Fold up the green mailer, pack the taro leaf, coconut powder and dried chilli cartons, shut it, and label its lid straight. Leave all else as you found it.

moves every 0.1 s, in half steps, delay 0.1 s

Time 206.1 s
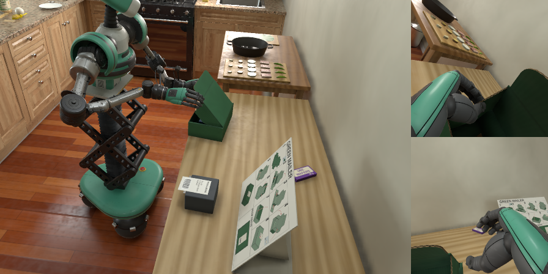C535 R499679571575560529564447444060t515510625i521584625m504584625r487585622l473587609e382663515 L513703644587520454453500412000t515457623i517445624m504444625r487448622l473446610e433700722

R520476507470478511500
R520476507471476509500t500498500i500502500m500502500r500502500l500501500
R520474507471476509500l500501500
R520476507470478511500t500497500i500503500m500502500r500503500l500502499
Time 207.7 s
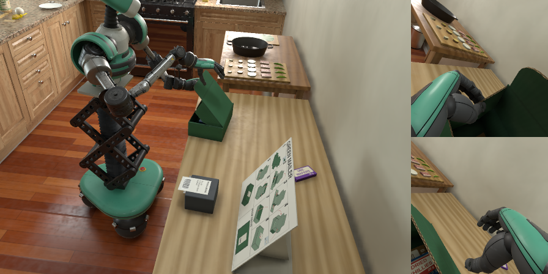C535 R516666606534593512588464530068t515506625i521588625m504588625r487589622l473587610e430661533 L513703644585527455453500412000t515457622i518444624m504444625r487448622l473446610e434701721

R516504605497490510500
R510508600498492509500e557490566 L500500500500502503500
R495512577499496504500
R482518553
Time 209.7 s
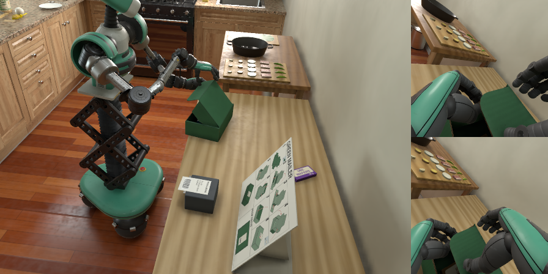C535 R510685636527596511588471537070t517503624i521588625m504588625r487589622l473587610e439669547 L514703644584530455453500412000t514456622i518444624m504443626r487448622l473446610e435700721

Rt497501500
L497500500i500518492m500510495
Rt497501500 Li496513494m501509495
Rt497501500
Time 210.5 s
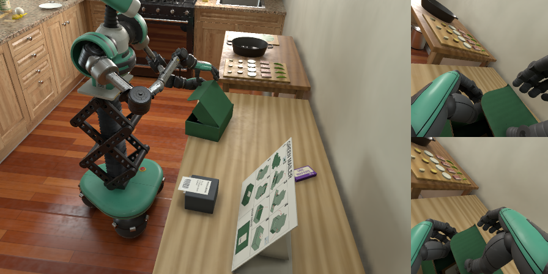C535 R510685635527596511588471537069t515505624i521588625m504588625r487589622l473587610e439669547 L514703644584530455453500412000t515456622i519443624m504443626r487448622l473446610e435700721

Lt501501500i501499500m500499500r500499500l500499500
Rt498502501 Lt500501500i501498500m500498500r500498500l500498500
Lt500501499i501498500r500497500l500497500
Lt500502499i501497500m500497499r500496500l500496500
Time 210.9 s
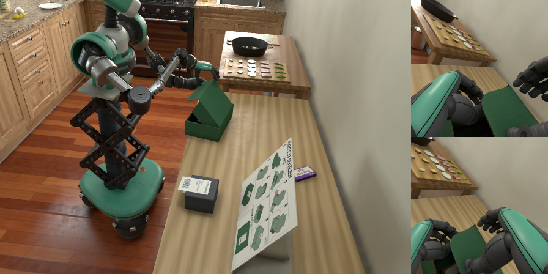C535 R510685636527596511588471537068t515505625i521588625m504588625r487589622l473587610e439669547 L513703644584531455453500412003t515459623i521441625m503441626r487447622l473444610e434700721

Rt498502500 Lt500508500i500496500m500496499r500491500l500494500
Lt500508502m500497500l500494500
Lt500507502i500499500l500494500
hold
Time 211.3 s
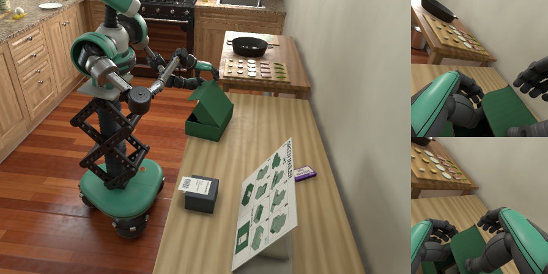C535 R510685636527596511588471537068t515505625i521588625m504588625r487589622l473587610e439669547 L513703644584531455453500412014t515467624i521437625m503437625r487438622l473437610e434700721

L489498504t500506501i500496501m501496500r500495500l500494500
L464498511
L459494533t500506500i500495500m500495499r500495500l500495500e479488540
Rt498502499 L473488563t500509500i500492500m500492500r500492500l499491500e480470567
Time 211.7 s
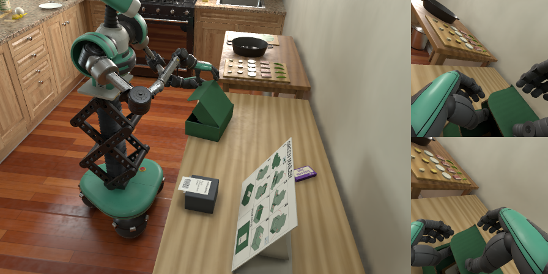C535 R510685635527596511588471537068t515505625i521588625m504588625r487589622l473587610e439669547 L507702647584531455453500412024t515472625i521434626m504434625r487433622l473432610e431700726

L500488574504506501500t500504500i500497500m500497500r500497500l499496500e485454582
L530494560507518504500t500507500i500493500m500493500r500493500l500493500e497442578
L551498533512526505500t500510500i500490500m500491500r500490500l500491500e508442562
Rt499502500 L557500504513530506500m500491500e517452538
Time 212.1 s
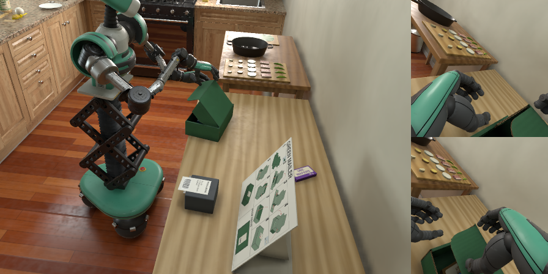C535 R510685636527596511588471537068t514505624i521588625m504588625r487589622l473587610e439669547 L512701659577535447443503418040t515480625i521426625m504425625r487425622l473423610e430688742

L556504487515532507500i500494500e523462522
L555506481515534507500e527468515
Rt499502501e501496496 L558508481515534507500e526470509
L558506481516534506500e529472503
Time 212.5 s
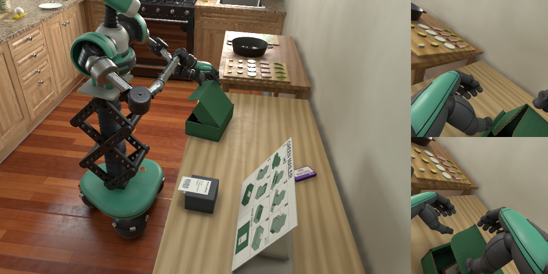C535 R510685635527596511588471537067t514506624i521588625m504588625r487589622l473587610e439669547 L523703655561545434424507435052t515487625i521420625m504420625r487419622l472417610e436681745

Rt500501501 L559506479516534506500e533472499
L557508480515534507500
Rt500501500 L558506478515534507500
L558508478516534509500
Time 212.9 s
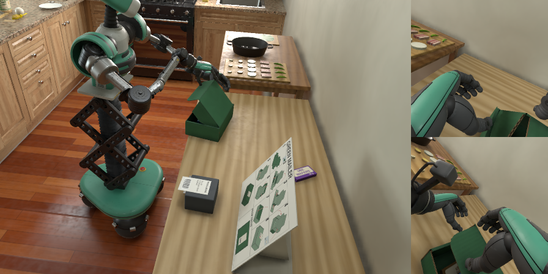C535 R510685635527596511588471537067t515506625i521588625m504588625r487589622l473587610e439668547 L535705651541555427410509457052t515487625i521420625m504420625r487419622l472417610e443676744

L558506478516534509500
L558506478515536507500
L556506477513534506500e561440471
L553506477515532504500e562434464
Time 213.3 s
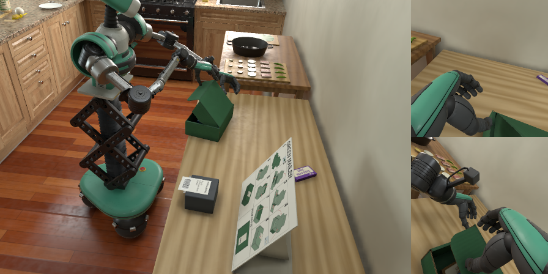C535 R510685635527596511588471537067t515506625i521588625m504588625r487589622l473587610e439668547 L546707646518564425402508482052t515487625i521420625m504420625r487419622l472417610e455666739

Rt500501500 L549506479516530506500e559436455
L547506482513526506500e550452450
Rt500500499 L544504485512524505500e540478447
L544506479512524505500e533504436
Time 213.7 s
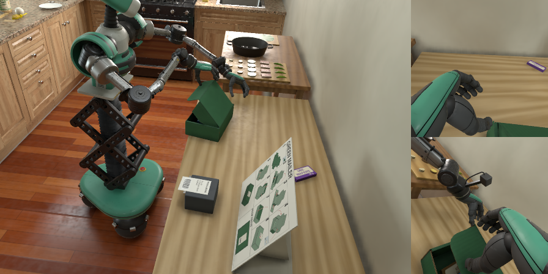C535 R510685635527596511588471537067t515506624i521588625m504588625r487589622l473587610e439668547 L556709643501571430400505503052t515487625i521420625m504420625r487419622l472417610e465657728

L547512464512528505500
L541526446512530505500
Rt500501501 L521544426509522502500
L502552418504510501500
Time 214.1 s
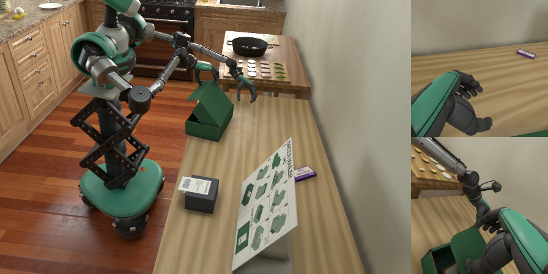C535 R510685635527596511588471537068t515505624i521588625m504588625r487589622l473587610e439668547 L563714632486576436402500522052t515487625i521420625m504420625r487419622l472417610e472662706

L485554425
L475546440501500498500
L466534469
L468520491e497500537
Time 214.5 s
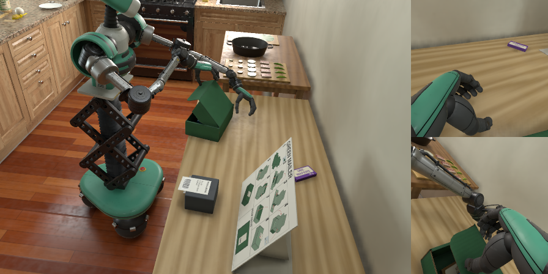C535 R510685635527596511588471537068t515506625i521588625m504588625r487589622l473587610e439668547 L558724619485576437403500524052t515487625i521420625m504420625r487419622l472417610e471666698

L480508502e501494527
Le501498508
hold
hold
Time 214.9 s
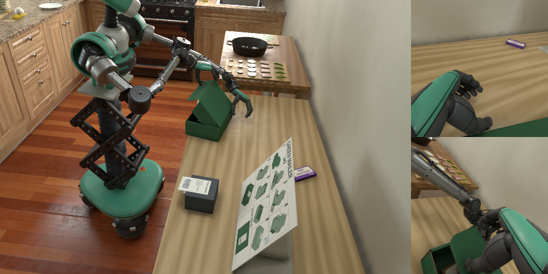C535 R510685635527596511588471537068t515505625i521588625m504588625r487589622l473587610e439668547 L555725619485576437403500523051t515486625i521420625m504420625r487419622l472417610e471666701

R511518493500512500500t499501500
R522534487500522500500
R527544486500518500500
R529546488t498502500
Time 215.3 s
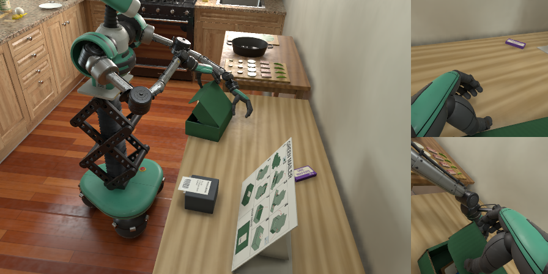C535 R513690633527596508592472527069t516504624i521588625m504588625r487589622l473587610e439671549 L555725619485576437403500523051t515486625i521420625m504420625r487419622l472417610e471666701

R523550491501502496500
R514550493501500493500 Lt500502500
R501552496503500487500t497504500
R490554499506500481500
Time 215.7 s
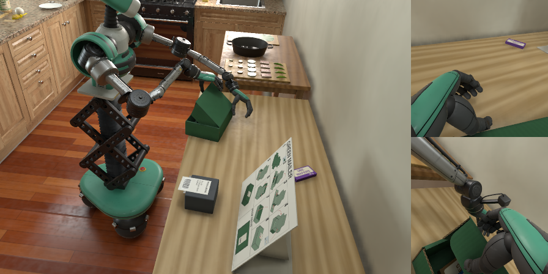C535 R516700632532594509591467526069t516504624i521588625m504588625r487589622l473588610e435676548 L555725619485576437403500523051t515486625i521420625m504420625r487419622l472417610e471666701

R477550502507500477500e456540484
R472548505505500478500e458538488 Lt499502499
R474540515501500496500t498504500e483522504
R479532524496500517500i500496500
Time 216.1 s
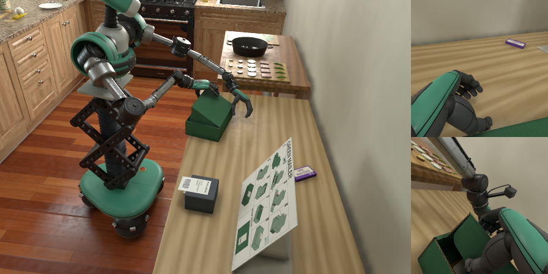C535 R511709634542590512586456524071t515504624i521592625m504589625r487589622l473588610e429683547 L555725619485577437403500523051t515486624i521420625m504420625r487419622l472417610e471666701

R482526524491498532500i500494501
R482524519489498538500t500505500i501496501m501498500r500495500l499499500
R484530513488498539500t502506500i501495501m501495500 Lt501499501
R487538510488498539500t502505500m501496500
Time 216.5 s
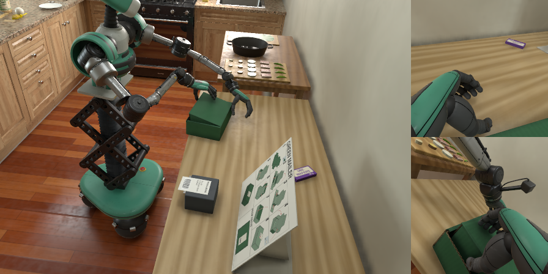C535 R508712637524597507593475526068t514509624i520591625m504591625r487587622l473586610e433681551 L555725619485577437403500523053t514488624i521420625m504420625r487419622l472417610e471666701

R489534507492498528500
R489530507t502500500i501495500 L502502501
Rt501498501m501494501
Rt501497500i501495500
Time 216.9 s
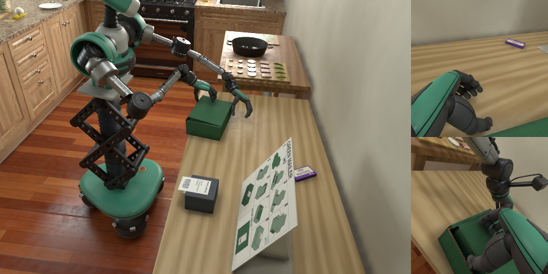C535 R507714637513599503595486527067t513512624i520594625m503594624r487584622l473583611e436679554 L555725619485577437403500523052t515487625i521420625m504420625r487419622l472417610e471666701

Rt502496500i501495501
R493524505497496513500t502495500
R503504500493492523500m502494501
R513482498490488536500
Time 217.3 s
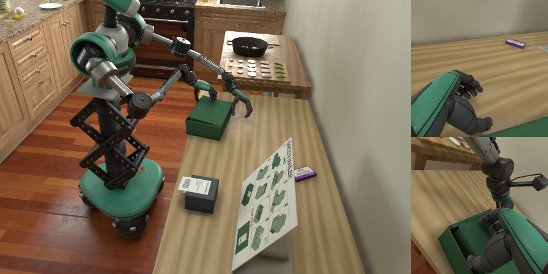C535 R507714637511599503595489528068t514511624i520594625m503594624r487584622l473583611e437679554 L555725619485577437403500523052t515487625i521420625m504420625r487419622l472417610e471666701

R514472496489490541500t499498500i501497500
R505476497489496538500t499504500i500497500m500497500r500505500
R495496496491500526500t500499500i500499500m500499500l500507498
R491512498496500515500
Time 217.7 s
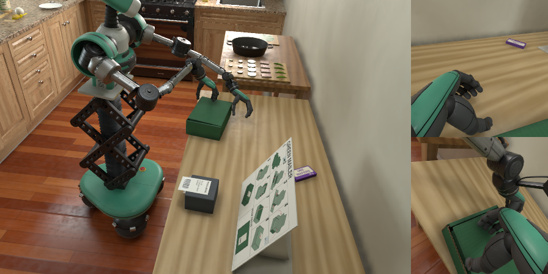C535 R508710636483598494593518532065t515508624i521588625m504588625r487588622l473584611e445672562 L555725620485576437403500523052t515487625i521420625m504420625r487419622l472417610e471666701

R496522499t500497500e502500501
R498526499l499504499
R498520499i500499500
R498512499499500502500
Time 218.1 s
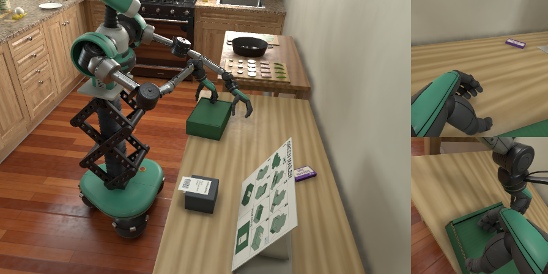C535 R507713636481598494593520532067t515506624i521588625m504587625r487589622l473589609e445672562 L555725620485576437403500523052t515487625i521420625m504420625r487419622l472417610e471666701

hold
Rm500501501
hold
Ri500501500m500502501
R497504497 L503494500
R500466494 L513458503
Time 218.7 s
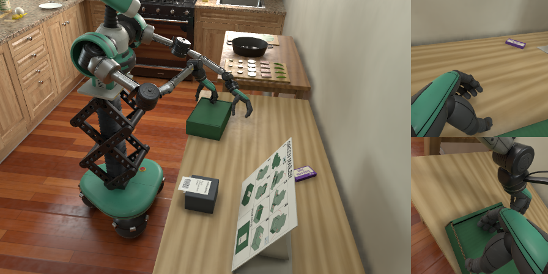C535 R507713636481598494593520532068t515506624i521588625m504588625r487589622l472591609e445672561 L555724619485576437403500523052t515487625i521420625m504420625r487419622l472417610e471666701

R502428486500500500500t500503500i500497500m500497500r500498500l500497501 L523420509t500497500i500503500m500503500r500503500l500501500
R508424454504502493500t500508500i500491500m500490500r500492500l500492500 L513404519504506495500t500495500i500505500m500505500r500505500l500503500
R510452420507502485500t500512500i500487500m500488500r500489500l500488500 L492412525506514490500i500505500m500505500r500505500
R514478399508502481500t500511500i500488500m500488500r500488500l500490499 L478438520506522484500t500495500i500505500m500505500r500505500l500503500
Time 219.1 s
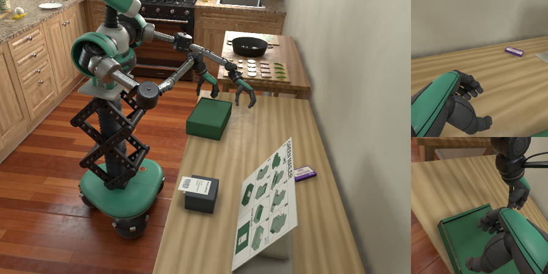C535 R509700627486599497594514532053t515512624i521580625m504580626r487582622l473582609e443669553 L558707623485578440404504528044t515483625i521424626m504424625r487423622l472420610e473658707

R517494391510502479500t500510500i500495500m500494500r500490500l500496500e442502414 L470464514507526480500t500496500i500505500m500505500r500505500l500503500e492488543
R519500391510504479500t500503500i500495500m500494500r500495500l500495500 L467482511508528478500t500496500i500505500m500505500r500506500l500503500e490494539
R519500391510504479500t500503500r500496500 L467486511508528475500t500496500i500505500m500505500r500506500l500503500e489500535
R518502392508502481500i500498500m500498500 L465490510507530477500t500495500i500506500m500505500r500506500l500503500
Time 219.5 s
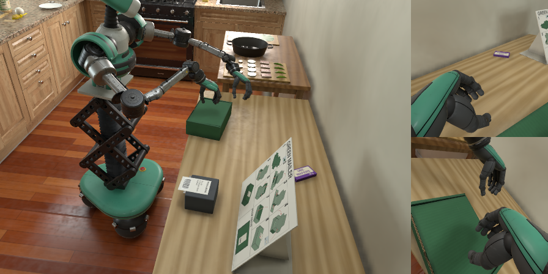C535 R513700603502600504595497530037t515520625i521572625m504572626r487573622l473575609e429669536 L551701626488584447413517547034t515479625i521430626m504430625r487430622l473423610e471656716

R517500391508502481500t501514498i500493499m500496499 L465488510508530478500t500495500i500506500m500505500r500506500l500503500
R515502392510504479500t500502500i500499500m500499500 L465492510508528478500t500495500i500506500m500505500r500506500l500503500
R514500391510504479500m499500500 L467490511509528477500t500495500i500506500m500505500r500506500l500504500
R509500390508504481500m500502500 L465492510508530478500t500495500i500506500m500505500r500506500l500504500
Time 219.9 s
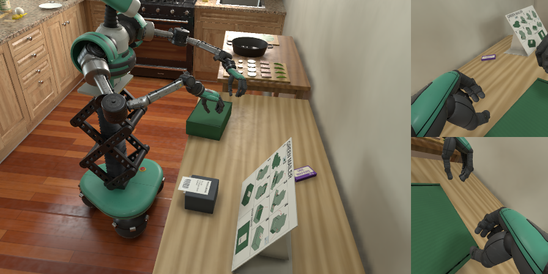C535 R517700580517598511594481527030t515525624i521570625m504570625r487572622l473574609e414668525 L544699629492589455429527565022t515473625i521437626m504436625r487437622l473427610e468657722

R504500390507506480500m500501500 L464492509508530478500t500495500i500506500m500505500r500506500l500504500
R494502393506508481500 L465490510508528478500t499495500i500506500m500505500r500506500l500505500
R486502393504510483500 L465490510508528478500t499495500i500506500m500505500r500506500l500505500
R480500394503510481500 L465490510508528478500t500494500i500506500m500505500r500506500l500506500
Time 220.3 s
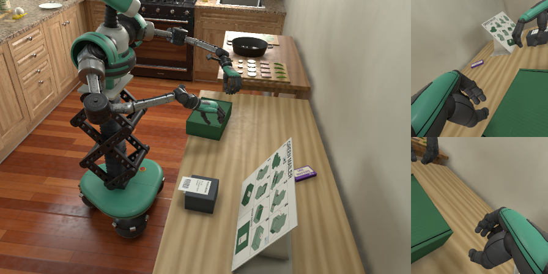C535 R517700557531594513592466521033t515523624i521571625m504571625r487572622l473574609e400664518 L537697631499592462450533580009t515467625i521444626m504442625r487444622l472433610e466658727

R473500396501512483500 L464490509508528475500t500494500i500506500m500505500r500505499l500506500
R466502398500514484500 L465490510508528475500t500494500m500505500l500506500e490494521
R459502400500514484500 L468494510508528481500t500494500m500504500l500506500
R454502403499516486500 L479494506505518488500t500495499i500503499m500502500l500508500
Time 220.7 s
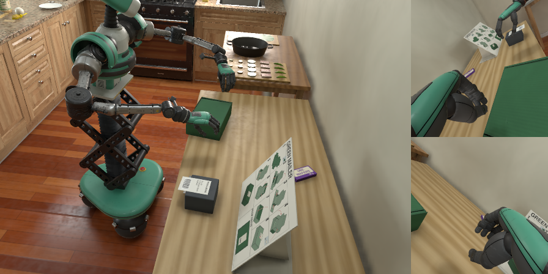C535 R510700534544589510588455512033t515523624i521571625m504571625r487572622l473574609e386654513 L530695633508594466474534590000t515461625i521449626m504448626r487449621l472440610e464658731

R454502409498516487500 Lt502483493i499509496m500505497l500507499
R465500436499510492500 Lt503475489i498514494m500507497
R480500462500506494500 Lt503478490i498512494m500506497
R488502474500506497500 Lt502488496i499508497m500502499
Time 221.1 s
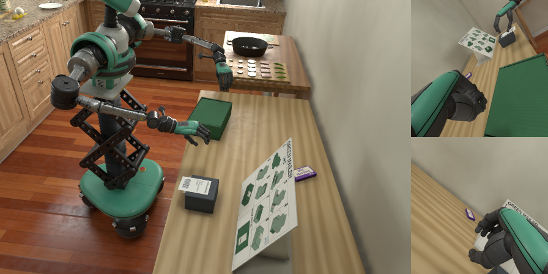C535 R503700519551586506585448505033t515523624i521571625m504571625r487572622l472574609e378645512 L529695634509594467477534591000t513456623i519448626m504451625r487449621l472447609e463658732

R488502477498504499500 Lt502499499i502503499m500499500
R487500478500504497500 Lt501500499i502503499
R487498476498504496500 Lt501500499i501503499
R488500474498506496500
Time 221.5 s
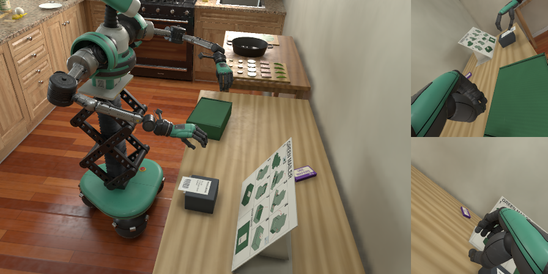C535 R500700514554584504584446502033t515523624i521571625m504571625r487572622l472574609e376642512 L529695634508594467477534591000t514458623i521449626m504450625r487449621l472447609e463658732

R481502463500508494500
R466502437499512492500e479478503 Le500500500
R452502415498516487500e473474504
R450498405496518486500
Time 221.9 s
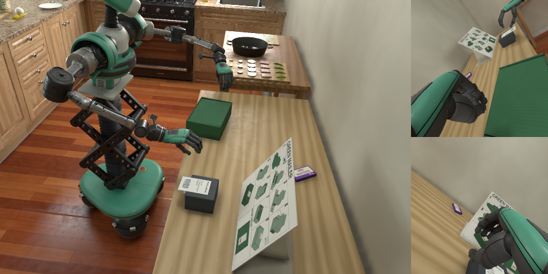C535 R494700501559581498581441496033t515523624i521571625m504571625r487572622l472574609e372637513 L529695634508594467477534591000t514458623i521449626m504450625r487449621l472447609e463658732

R448502404498518487500
R450502405498516487500
R458502420499514489500
R478500458
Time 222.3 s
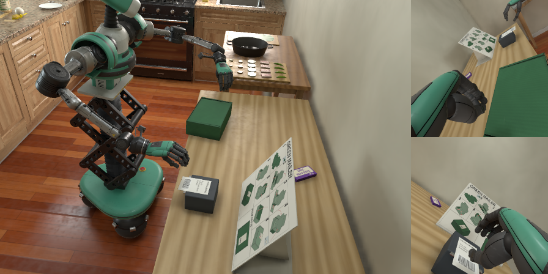C535 R483700481566575489574434488033t515523624i521571625m504571625r487572622l472574609e370634513 L529695634508594467477534591000t514458623i521449626m504450625r487449621l472447609e463658732

hold
hold
Lt501497499
hold
